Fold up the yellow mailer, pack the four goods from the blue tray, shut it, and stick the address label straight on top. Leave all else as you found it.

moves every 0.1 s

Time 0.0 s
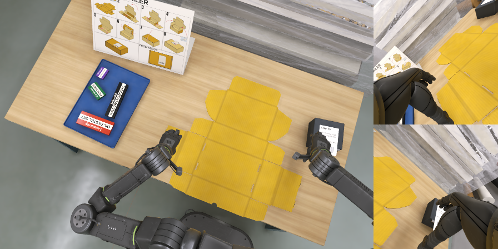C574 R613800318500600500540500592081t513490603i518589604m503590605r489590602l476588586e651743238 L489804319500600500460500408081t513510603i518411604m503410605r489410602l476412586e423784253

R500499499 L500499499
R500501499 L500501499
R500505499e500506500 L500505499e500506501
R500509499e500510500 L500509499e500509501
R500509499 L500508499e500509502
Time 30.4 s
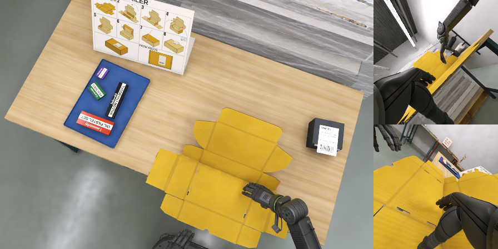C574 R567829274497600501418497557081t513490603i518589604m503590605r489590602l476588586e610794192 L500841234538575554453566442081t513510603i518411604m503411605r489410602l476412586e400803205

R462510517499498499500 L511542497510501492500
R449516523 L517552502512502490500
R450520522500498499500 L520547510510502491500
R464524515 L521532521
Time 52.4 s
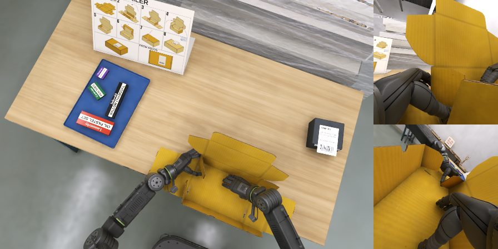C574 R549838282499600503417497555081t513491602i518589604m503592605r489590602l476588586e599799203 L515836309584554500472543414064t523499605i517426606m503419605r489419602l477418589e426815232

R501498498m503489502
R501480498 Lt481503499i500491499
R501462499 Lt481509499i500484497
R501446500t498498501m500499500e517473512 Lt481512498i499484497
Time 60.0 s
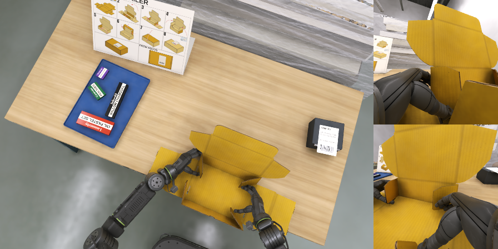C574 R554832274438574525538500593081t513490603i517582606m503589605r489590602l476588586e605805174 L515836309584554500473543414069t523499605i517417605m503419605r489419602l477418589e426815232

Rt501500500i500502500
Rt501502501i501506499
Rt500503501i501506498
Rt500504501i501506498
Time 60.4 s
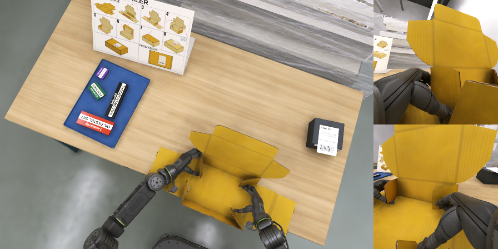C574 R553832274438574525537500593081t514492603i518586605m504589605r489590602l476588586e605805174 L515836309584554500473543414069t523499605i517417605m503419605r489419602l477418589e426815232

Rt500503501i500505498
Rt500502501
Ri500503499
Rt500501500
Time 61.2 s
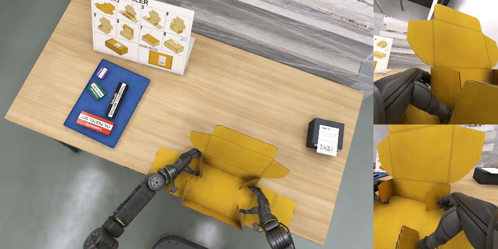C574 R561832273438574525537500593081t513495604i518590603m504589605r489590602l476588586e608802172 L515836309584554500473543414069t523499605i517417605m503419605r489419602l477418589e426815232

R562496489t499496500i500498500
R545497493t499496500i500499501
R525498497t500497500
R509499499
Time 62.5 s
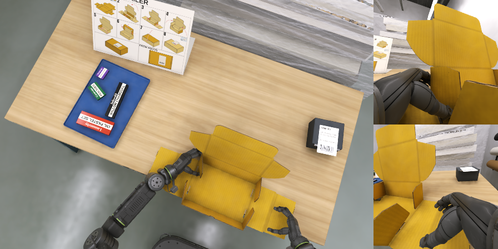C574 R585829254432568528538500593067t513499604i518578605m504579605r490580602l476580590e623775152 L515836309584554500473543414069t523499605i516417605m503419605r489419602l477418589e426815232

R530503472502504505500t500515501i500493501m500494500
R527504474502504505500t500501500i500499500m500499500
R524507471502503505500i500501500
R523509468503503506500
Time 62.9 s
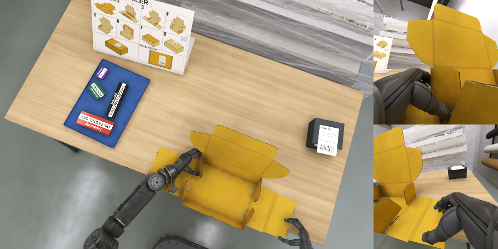C574 R594830245429563532542501591059t513505605i518575606m504576605r490578602l476579590e623770144 L515836309584554500473543414069t523499605i516417605m503419605r489419602l477418589e426815232

R521514462504504507500
R520520454505506509500e462531449
R516521455504507508500e461529454
R510516468
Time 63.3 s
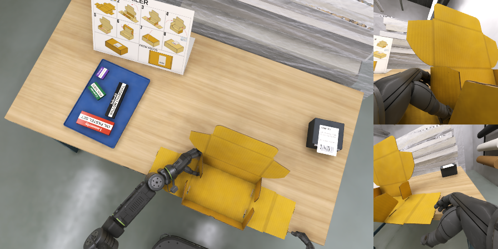C574 R600835232426555539546500589063t513502605i518577606m504577605r490578602l477580590e613778129 L515836309584554500473543414069t523499605i516417605m503419605r489419602l477418589e426815232

R504509483
Rl500499500
R499501500500500501500
hold
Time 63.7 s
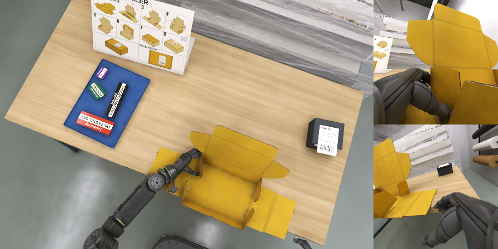C574 R601837227426553541548500587063t513502605i518577606m504577605r490578602l477578590e609781125 L515836309584554500473543414069t523499605i516417605m503419605r489419602l477418589e426815232

hold
R494491507503495495500t500497500i500503500m500503500r500503500l500502499
R487482512506489489500t500491500i500509500m500508500r500508500l500507497
R482475517508485484500t500488499i500511499m500512500r500511500l500509496
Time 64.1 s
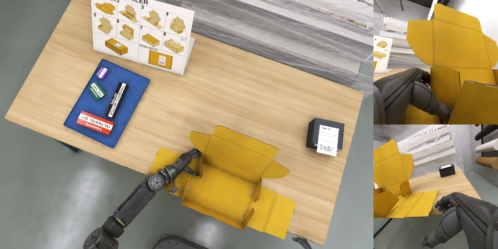C574 R600835229426555539545496589070t513498605i518581606m504580605r490581602l477581589e610780126 L515836309584554500473543414069t523499605i516417605m503419605r489419602l477418589e426815232

R480473519509483483500i500508498r500509500
R479474521509482483500
R479475522509482483500
R480477523509481484500e519488524
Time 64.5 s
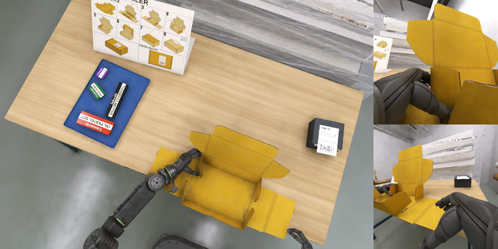C574 R594827235431565531524480595081t513490603i518586605m504589605r489590602l477588586e614777131 L515836309584554500473543414069t523499605i516417605m503419605r489419602l477418589e426815232

R480478524508481484500e519488527
R480479525508481484500
R480480525508481484500
R480481525508481484500
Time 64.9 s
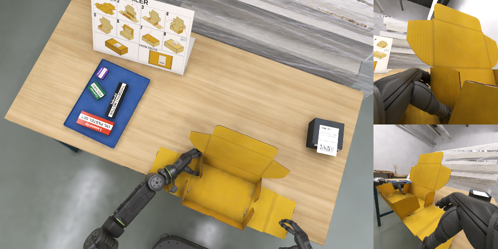C574 R587820242438575524499469595081t513489603i518586605m504590605r489590602l477588586e620774140 L515836309584554500473543414069t523499605i516417605m503419605r489419602l477418589e426815232

R480481526508481484500
R478482527507481483500
R476482529506481483500
R473484531505481482500
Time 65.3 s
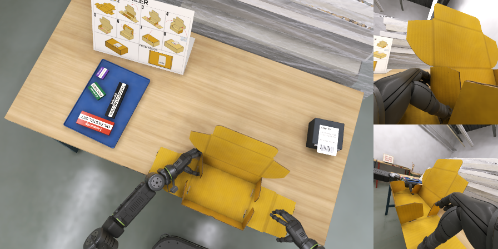C574 R581815250448584518473464589081t513489603i518586605m504590605r489590602l477588586e622778150 L515836309584554500473543414069t523499605i516417605m503419605r489419602l477418589e426815232

R469486534504481482500
R465488537502482482500
R462489539500482481500
R461490540499483481500
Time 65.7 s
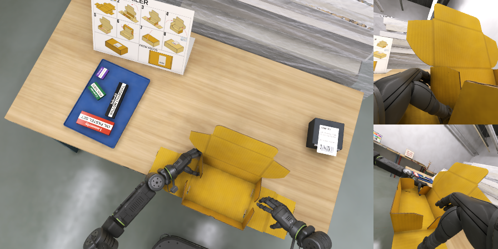C574 R571812260462592510448470580081t513489603i518586605m504590605r489590602l477588586e620786168 L515836309584554500473543414069t523499605i516417605m503419605r489419602l477418589e426815232

R460491540499483480500
R459491540499483480500
R459494540499482480500
R459502539499482481500e475488570
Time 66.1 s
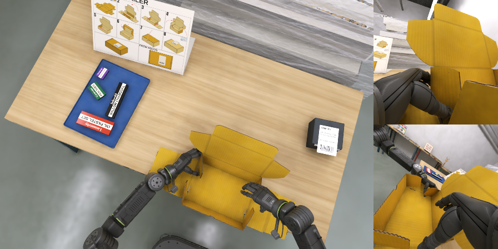C574 R559809273482598503429485569081t513489603i518586605m504590605r489590602l477588586e614788192 L515836309584554500473543414069t523499605i516417605m503419605r489419602l477418589e426815232

R462515536499484482500e474487561
R472536526500488487500e478497538
R484555515500493492500
R493566506
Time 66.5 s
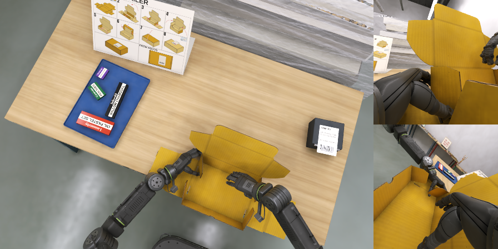C574 R549818283498600500418498557081t513489603i518586605m504590605r489590602l477588586e606787208 L515836309584554500473542414069t524499605i517417605m503419605r489419602l477418589e426815232

R498567501
R500559499
R500546499
R500530499
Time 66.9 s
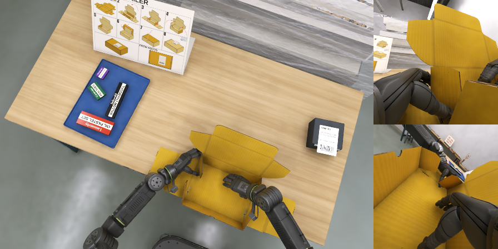C574 R549837283499600500417499556081t513489603i518586605m504590605r489590602l477588586e602794206 L515836309584554500473542414069t523499605i517417605m503419605r489419602l477418589e426815232

hold
hold
Ri500503499
Ri500504499m500501502
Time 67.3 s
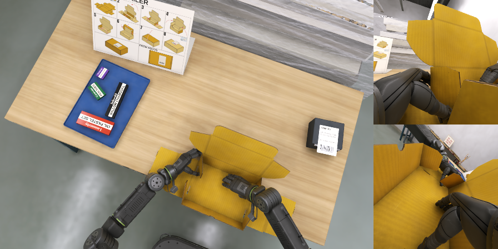C574 R549839283498600502417497556081t512489603i517587605m504589604r489590602l477588586e602795205 L515836309584554500473543414068t523499605i516417605m503419605r489419602l477418589e426815232

hold
hold
R501510500t501502500i500499500 L502502501499502504500
L502498502493502506500
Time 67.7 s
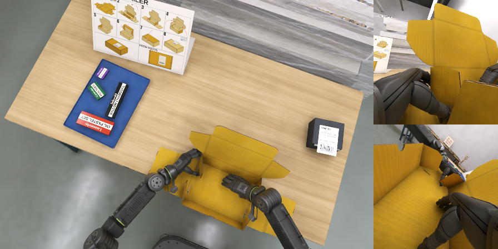C574 R549838283498600503417497556081t512489603i518590604m504589605r489590602l477588586e602795205 L515836309584554499472542414068t522499605i516417605m503419605r489419602l477418589e426815233

Rm499501502 L500496505487502508500
Rm499501502 L497497508483502509500t486503498
L490499512480501510500t494503499
Rt500503501 L483500516478501511500t501501499
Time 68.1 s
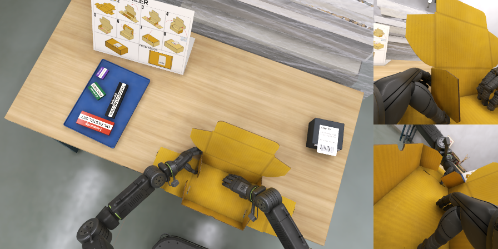C574 R549838283498600503417497556081t513489602i517589604m504590605r489590602l477588586e602795205 L515835310579560488468524408070t508502604i518420606m503419605r489419602l477418589e421808241

Rt500504501 L477498520477500511500t504500500
Rt500506502m498501502 L476496521477500511500t500501500
Rt500507502 L483495518480500509500t496499500
Rt500508502 L491496511487500506500t494499500
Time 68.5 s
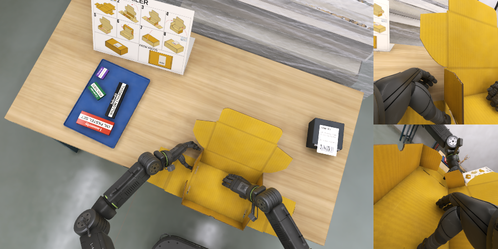C574 R549838283497600503417496556081t513489603i517589604m504589605r489590602l477588586e602795205 L508834315572563472467496406071t509503604i518421606m503419605r489419602l477418589e420802249

Lt496498500
Rt500507501m497502501
Rt499505501 Lt499499500
Rt499504500
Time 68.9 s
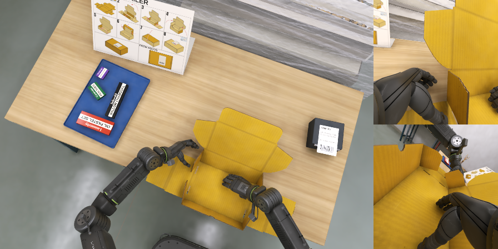C574 R549838283498600502417497556081t513490603i517589604m504590605r489590602l477588586e602795205 L507833316570564468467490406069t505501604i518421606m503419605r489419602l477418589e421801251

R500501501500500500500
hold
Rm497501501
hold
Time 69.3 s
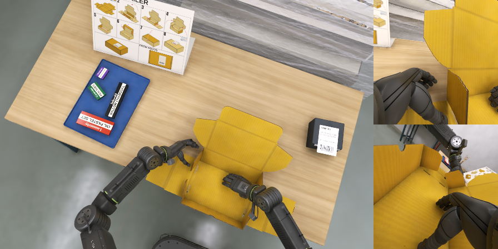C574 R549838284498600503417497556081t513491603i517589604m502591606r489590602l477588586e602795205 L507834317570564468467490406069t505501604i518421606m503419605r489419602l477418589e421801251

Rm499499500
hold
R500502498m500498499 L504499498499500500500
R500506497499501500500 L519495495495500502500
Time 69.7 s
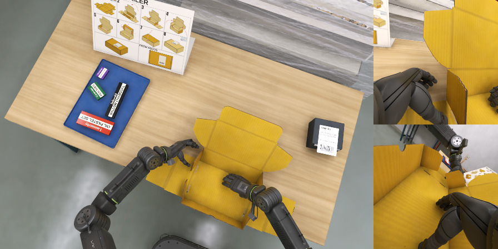C574 R549838283498600502417497556081t513491603i517589604m502591605r489590602l477588586e602794205 L507833317570563468467490406069t505501604i518421606m503419605r489419602l477418589e421801251

R500509495498501499500 L532492491492500503500
R500509495m501498500 L533492487498500500500
R501509495 L524495486508500496500t501500500
Rm502496501 L512497486517500493500t503500501
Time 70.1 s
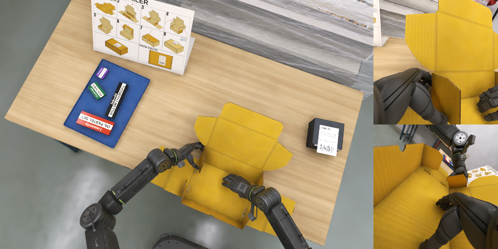C574 R549838283499600501418499557081t511492603i517589604m501592604r489590602l477588586e602794205 L516831313571563468467490406069t505501604i518420606m503419605r489419602l477418589e425802252

Rt502501501m503496502 L503499487521500491500t505501501
Rt503501501m503495502 L499499488523500490500t506501501
L497501488524500490500t506501500
Rt504501500m504494502 L497502488524500490500t505500500
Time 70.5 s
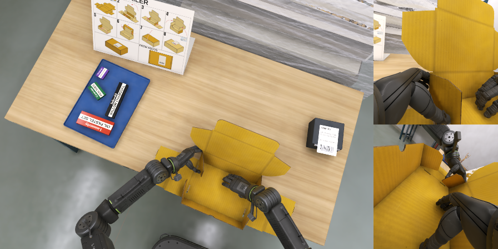C574 R549838283499600502418498557081t511492603i517589604m501592604r489590602l477588586e602794205 L516831310577561484467517407070t511502604i518420606m503419605r489419602l477418589e421805245

L498502488524500490500t504499499
Rt505501500m505494502 L498503489524500490500
Rm505493502 L498504491522500491500
Rt505501501m505492503 L498503494516499494500t501500500
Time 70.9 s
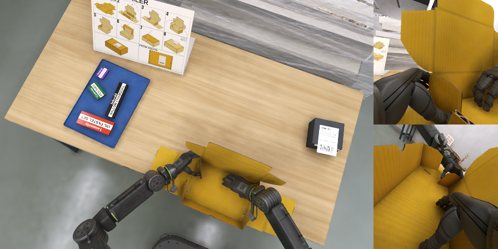C574 R549838283499600502418498557081t511492602i517589604m503592604r489590602l477588586e602794204 L516832307583555498470543415070t513502604i517420606m503419605r489419602l477418589e419808239

Rt505501501 Lt500499501
Rt506501501m503492503 Lt499497502
Rm503492502 Lt499496502
Rm503492502 Lt498497501
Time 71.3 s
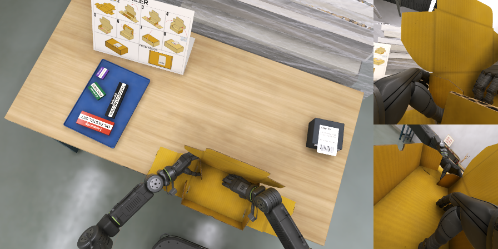C574 R549838283498600502418497557081t513491603i517589604m504591605r489590602l477588586e602795204 L515832307584553502471548417068t513500605i518420606m503419605r489419602l477418589e422812234

Rm502492502 L500500500t498499500
Rm502492502 Lt498502500
Rm501492502 Lt499505499
Lt499506498
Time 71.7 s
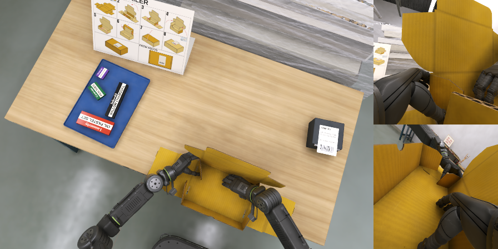C574 R549838283498600502418497557081t513491603i517589604m505590605r489590602l477588586e602795204 L515832307584553502471548417070t511503605i518420606m503419605r489419602l477418589e422813233

Lt500502498
Rm500492502 L501503499502500499500t500496499
L501507499504500499500t495498499
Rm500492502 L501511499506500498500t495497500
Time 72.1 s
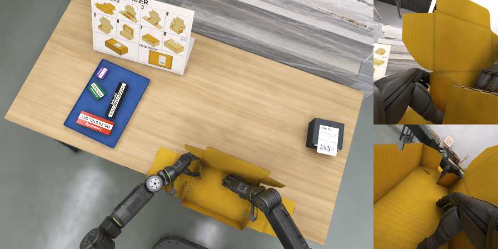C574 R549838283498600502417497556081t514491603i517589604m505590605r489590602l477588586e602795204 L515833307585553503472550418070t511502604i518420606m503419605r489419602l477418589e423814232

L500513500507499498500t495497501
Rm500491502 L501513500506499498500t495496501
Rm500491502 Lt492499501
Lt488507499
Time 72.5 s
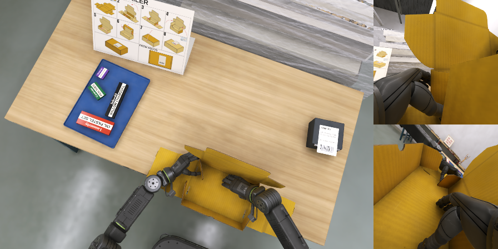C574 R549838283498600502417497556081t513491603i517589604m504590605r489590602l477588586e602795204 L514835307586551505473555421060t518492606i518420605m503419605r489419602l477418589e429818227

Rm500491502 Lt484516496
Rt504503500
hold
hold
Rt504503501
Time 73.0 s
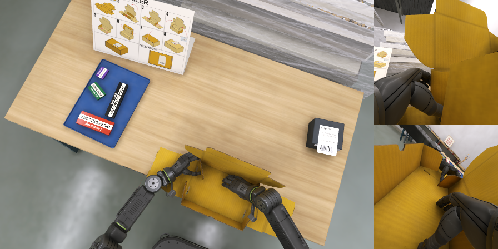C574 R549838283498600502417497556081t513490602i517589604m504590605r489590602l477588586e602795204 L515835307586550506474555421061t518493605i518420606m503419605r489419602l477418589e429818227

hold
Rm499490502
R501504498t501512503i500492501m499492501r500497500l500498501 L503506499500500501500
R501484498t500511502i500491501m500489500r500491500l500494503 L503507500496500503500
R501461498i500492501m500487500r500489500l500492504 L503508500492500505500
R500439499t500505501i500497501m500501500 L503508500t488510498
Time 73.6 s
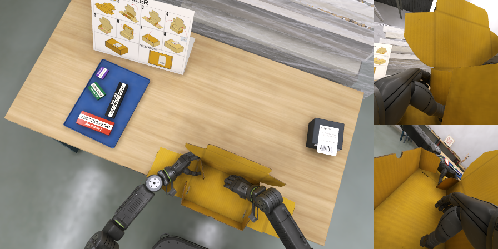C574 R549832282499600501417498556067t513500604i517580605m503579605r490580602l477581589e603793205 L515835308585553503472549418061t519493605i518420606m503419605r489419602l477418589e427817229

R502430496499501501500t500519500i500488501m500500501r500496500 Lt485513498i500501500
R507435489499506504500t500501500i500498500m500497500 Lt483513497i500502500
R513446481498512507500t500509500i500496500m500493500 L502505498501500501500t480516496
R518464473497517509500t500492499i500504499m500496499 Lt478519495
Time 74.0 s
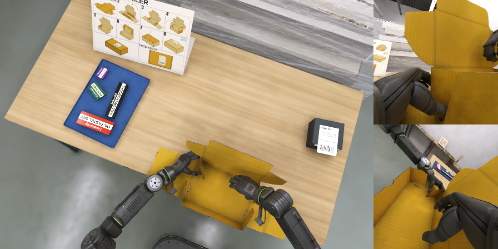C574 R551812278495600500422496563055t513508605i517574606m503577605r490578602l477579590e608786205 L515836308584553501472547416059t519492605i518422606m503419605r489419602l477418589e424814232

R522479469496519511500m500499500 Lt476519494
R523490468496521512500 Lt475519493
R523495467496521512500 Lt474519492
R523497467496522512500 Lt474517493
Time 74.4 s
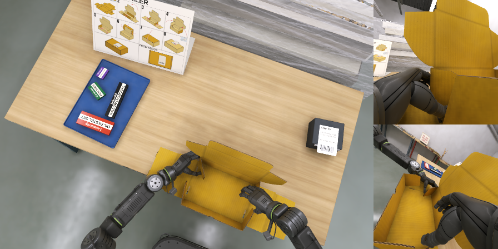C574 R558808268482598499440489579062t513502604i517577605m503577605r490578602l477579590e616785191 L515835307585553501472546416060t518493605i518422605m503419605r489419602l477418589e424814232

R523499468496521512500t500499500 Lt476514494
R524501470496521513500 Lt480512496
R525504472496521513500
R526507474496520514500 L501506499
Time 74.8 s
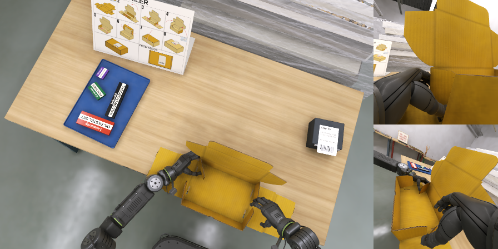C574 R565808258468595502462486591063t513501604i517577605m503577605r490578602l477579590e622782174 L515835307585553501472546416059t518492605i518421605m503419605r489419602l477418589e424814232

R527511477496520514500e511475452
R528514480496520515500
R529517482496520515500
R530520484496519516500
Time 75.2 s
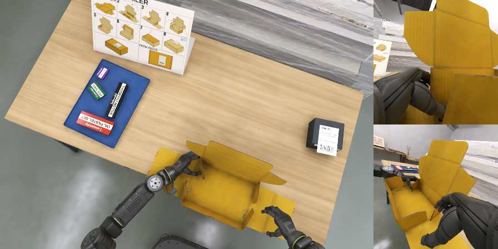C574 R574812252453588507486485598063t513501604i517577605m503577605r490578602l477579590e625774159 L515835307584554501472546416059t518492605i518421605m503419605r489419602l477418589e424814232

R530521484497519516500
R530522485497519516500
R530522485497519516500
R530522485497519516500
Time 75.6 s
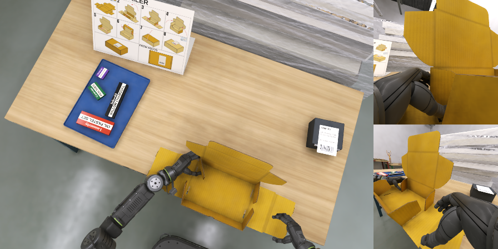C574 R583819247440579515509488599063t513501604i517577605m503577605r490578602l477579590e625767150 L515835307584554501472546416059t518492605i518421605m503419605r489419602l477418589e424814232

R530522485497519516500
R530523485497519515500
R530523484496519515500
R529525479497519516500
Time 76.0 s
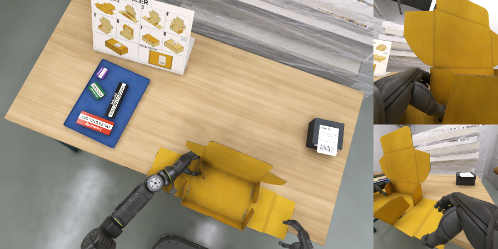C574 R592826242431568526530494595063t513501604i517577605m503577605r490578602l477579590e625764145 L515835307584554501472546416059t518492605i518421605m503419605r489419602l477418589e424814232

R527527472499518516500e478528462
R524530459501516516500e461545446
R521531450503513513500e446553439
R516524457502509509500e453541452
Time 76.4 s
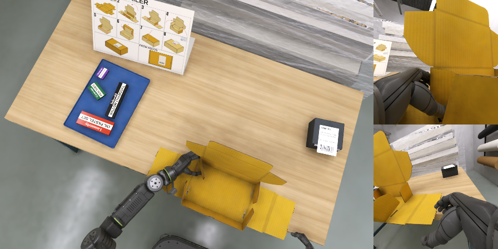C574 R600834231426555539546500589063t513501604i517577605m503577605r490578602l477579590e615775131 L515835307584554501472546416059t518492605i518421605m503419605r489419602l477418589e424814232

R508515473e470523472
R502506489e487509489
Re496503497
R499500501500500500500
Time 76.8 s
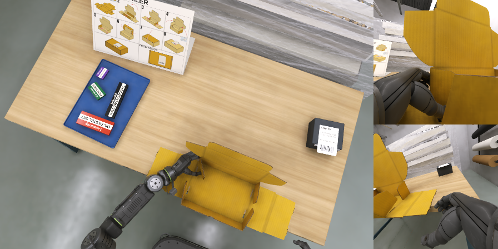C574 R601837226426553541549501587063t513501604i517577605m503577605r490578602l477579590e607781124 L515835307584553501472546416059t517492605i517421605m503419605r489419602l477418589e424814232

hold
hold
R496515504501500501500 L502507500498501502500
R490528508502500502500 L501507500496500503500
R481534513 L501507500496500503500
